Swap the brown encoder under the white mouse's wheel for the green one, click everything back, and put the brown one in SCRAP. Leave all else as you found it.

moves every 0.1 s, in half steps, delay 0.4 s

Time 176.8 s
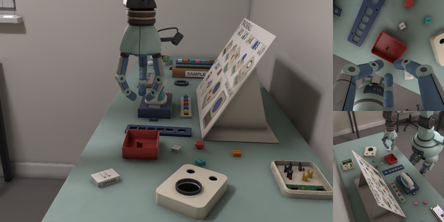C520 R487558434500600500498500400022t500481646i516510646m483510646e413456415

done
